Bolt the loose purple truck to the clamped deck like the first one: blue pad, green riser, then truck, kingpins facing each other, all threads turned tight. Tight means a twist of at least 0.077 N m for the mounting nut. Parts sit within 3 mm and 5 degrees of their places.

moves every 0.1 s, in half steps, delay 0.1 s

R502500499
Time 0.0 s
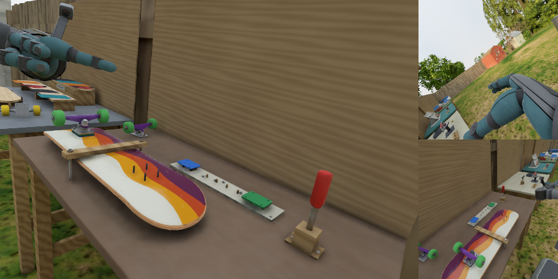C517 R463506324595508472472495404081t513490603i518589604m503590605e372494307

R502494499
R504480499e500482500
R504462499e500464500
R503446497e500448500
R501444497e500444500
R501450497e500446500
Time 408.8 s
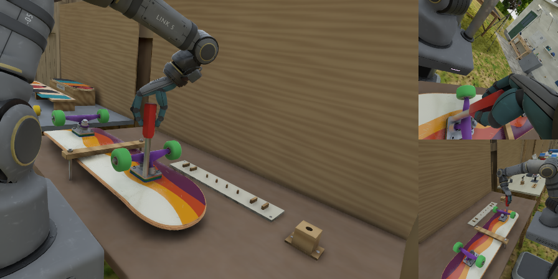C517 R467539397500600500400500498024t513521604i518557605m504557605e436474353

R501494502500646500500
R503494501501650502500i500491498
R504496501501650502500e532504300
R504496501503650501500
R504498501503650497500
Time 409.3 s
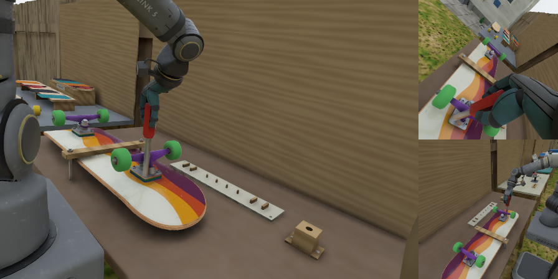C517 R467539397500600498450501587023t512521604i518556605m504557605e441468318

R503500501503646497500
R504502501503640497500
R504502501502636499500
R503500501503634501500
R501498502501640502500
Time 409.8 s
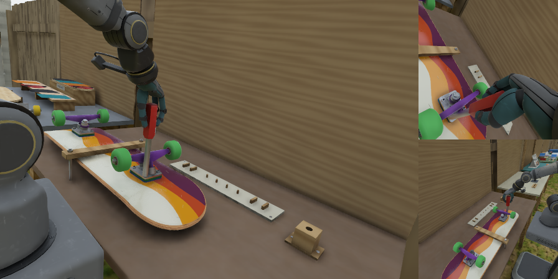C517 R468539396500600499550501587023t512521604i518556605m504557605e425470305

R501498502500644500500
R501496502500650500500e490490592
R503496501501650497500
R503498501501650497500
R504500499501646497500
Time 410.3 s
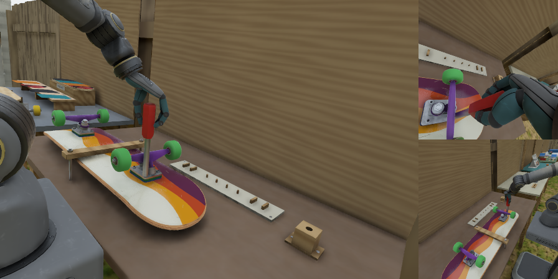C517 R468538396499600499600501498023t512521604i518556605m504557605e415469321

R502498499502646499500e702510593
R503498501502642499500
R500500500499606498500
hold
R497500499497522499500
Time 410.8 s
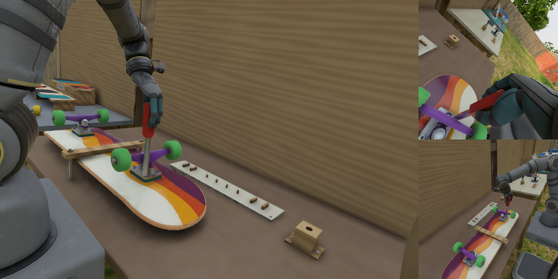C517 R468538397500600501556501417023t512521604i518556605m504557605e449471340

R499500498
hold
hold
R502500499500498500500t501508498i500495499m500497499
Rt500501500i500499500m500499500
Rt500499500i500501500m500501500
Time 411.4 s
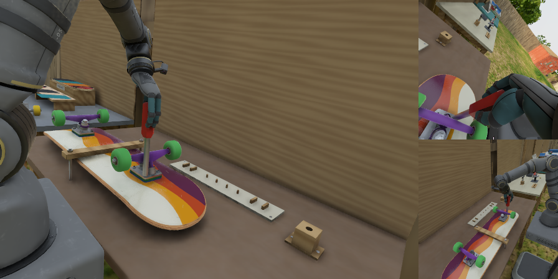C517 R468538397500600500552500414023t512521604i518557605m504557605e451472342

R502500499500490500500t500499500i500502500m500502500
R503498497500450500500t500498500i500502500m500502500
R505498496501406502500t500498500i500503500m500503500
R503494497500376500500t500495500i500506500m500505500
R500492500497366499500m500505500
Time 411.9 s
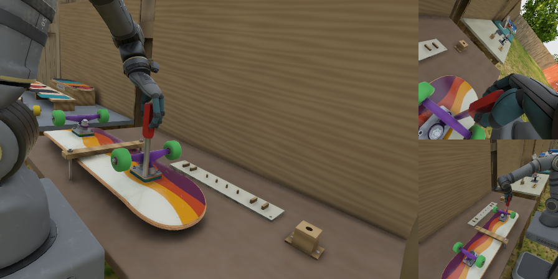C517 R468538397499600501577501436030t512518604i518560605m504561605e445470337

R501494502499360498500t501497500
R501498502499356498500
R503500501502352499500
R504502501502352499500t500499500
R504502501502356499500
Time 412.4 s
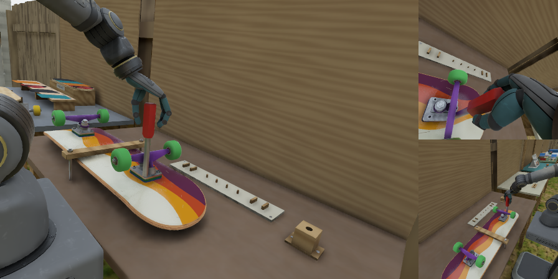C517 R467538396499600499594501534038t513514604i518565605m504565605e413470319

R505502502502362499500
R504500501502366499500
R504500501500366500500
R504496501500364500500
R505494502500358500500
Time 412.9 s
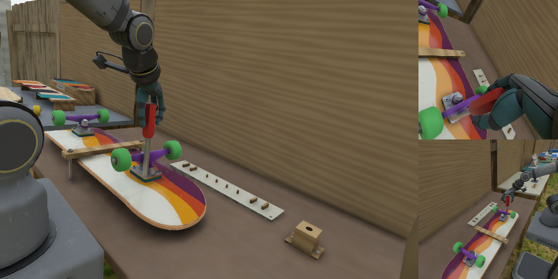C517 R467538397499600499521501598038t513514604i518565605m504565605e428470304

R503496503502354499500e576488573
R501498504502352499500
R500502500502354499500
R502504499504356499500e450508710
R502502499504354501500
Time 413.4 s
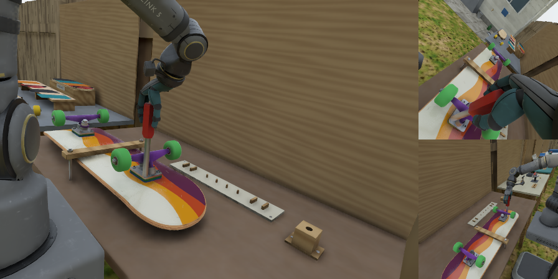C517 R467538397500600498425501566038t513514604i518565605m504565605e441468322

R504502499501354502500
R503502497499386504500
R503502497499434504500
hold
hold
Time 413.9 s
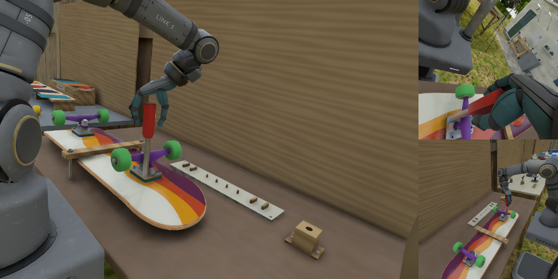C517 R467538397500600501400500491039t513514604i518565605m504565605e435474353

hold
R504500499497496499500t500501500i500499500m500499500
R504500499497494499500t500505500i500495500m500495500
R502500499499490498500
R501498497500490500500t500504500i500494500m500495500
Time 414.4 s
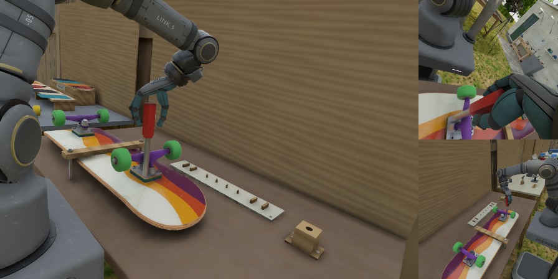C517 R468538397500600500401500487033t513516604i518562605m504562605e436474354

R501500497t500504500i500494500m500495500
R501500497500506500500m500495500
R500502500500550500500t500504500i500499500e495488474
R500502500500596500500t500505499i500496499m500499499
R501500502500628500500t501511498i499492498m500497499
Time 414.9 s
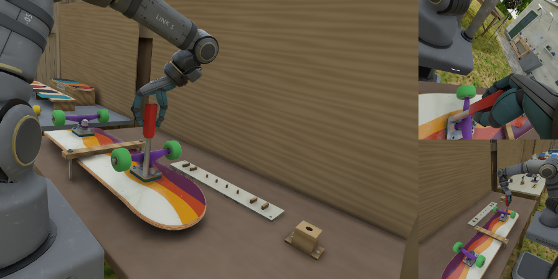C517 R467538397501600500400501498025t512519605i518557606m504557606e435474353

R501496504500638500500t502516496i499489497m500495498
R503496501499640503500
R504496501501640502500t502517496i500489497m500493498e551500294
R506496500503644501500
R504498501503646497500
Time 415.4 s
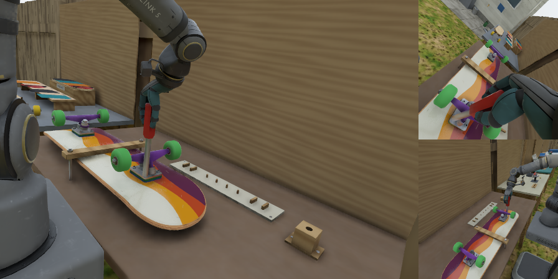C517 R467538396499600498445501584023t512520604i518555605m504556605e442468320

R503500501503646497500
R503502501501642497500t502515496i499491497m500495498
R504502501502638499500t502513497
R503500501503636501500i499492498
R501498502502638499500m500496499
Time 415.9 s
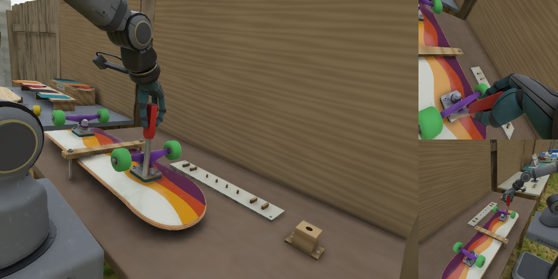C517 R468538396500600499545501589023t512520605i518555605m503556605e427470304

R501498502502644499500
R501498502500648500500t502512497
R503496501502650499500
R503498501501652497500t502511498i500492498
R504500499501652497500
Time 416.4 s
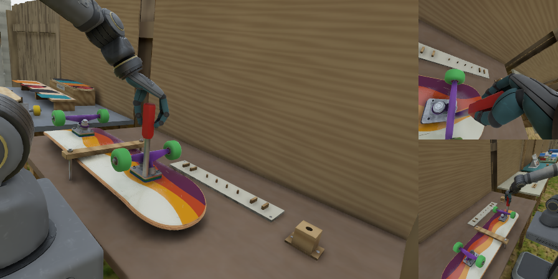C517 R468538396499600500600501505023t513520605i518555606m503557606e415470320

R502498499502652499500e699502596
R503498501502650499500i499493498
R501500502499616498500t501510498
R500502500i499494498m500497499
R497502499497526499500t501509498
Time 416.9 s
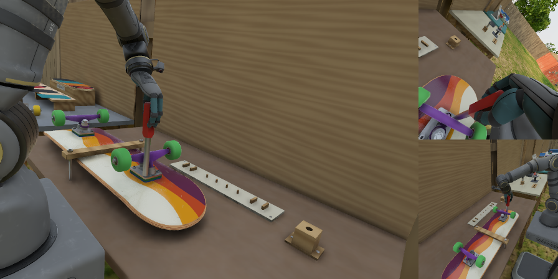C517 R468538397500600501557501418023t513520605i518555606m503556605e448471339

R499500496
Rt501510498
Rt501512497i500492498m500496499
R502500499t501508498i500495499m500497499
Rt500502500i500499500m500499500
R502500499500498500500t500499500i500501500m500501500
Rt500498500i500501500m500502500
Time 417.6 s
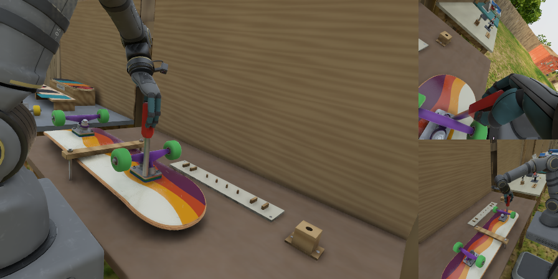C517 R468538396500600501551500414024t513520605i518556606m503557606e450472341

R502500499500484500500t500498500i500502500m500502500
R504500499500442500500t500497500i500503500m500503500
R504498499500398500500t500494500i500507500m500507500
R501494497500370500500t500496500
R500492500497360499500
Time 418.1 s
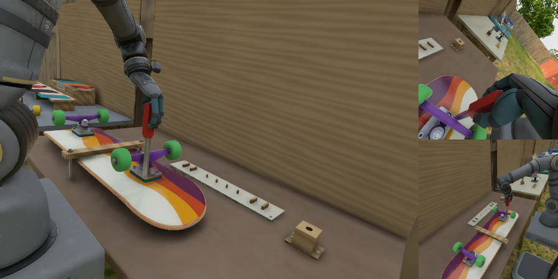C517 R468538397500600501573501431033t513515605i518560606m503561606e443469337

R500494500499356498500
R503498503500352500500
R504500501502352499500
R504502501502352499500
R504502501504358499500
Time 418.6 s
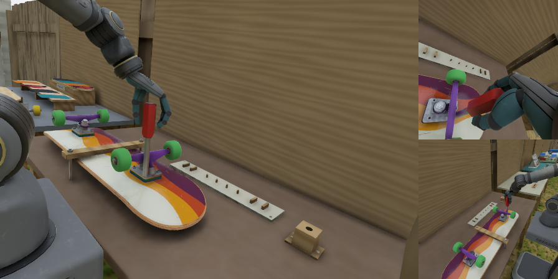C517 R468538396498600499596502529039t513513605i518564606m503565606e413470317

R505502502502362499500
R505500502502366499500t500501500
R505498502499366498500
R504496501500362500500
R504494501502358499500
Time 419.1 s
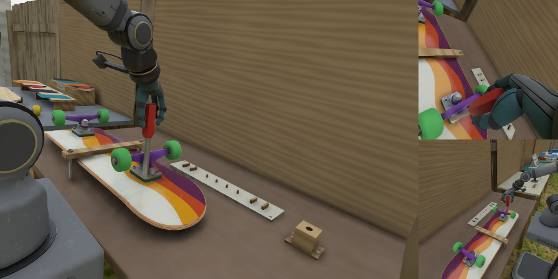C517 R467538397499600499525501597039t513514605i518564606m503565606e429470304

R503496503502354499500
R501498502502352499500
R501502502502350499500
R500504500502350499500
R502502499503350501500
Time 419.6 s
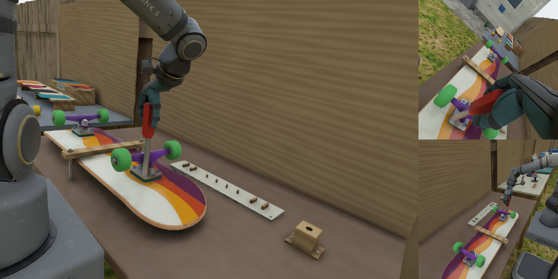C517 R467538396500600498428502569038t513514605i518564606m503565606e440467325

R503502497501362502500
R505502496499406504500
R503502497499452503500
hold
hold
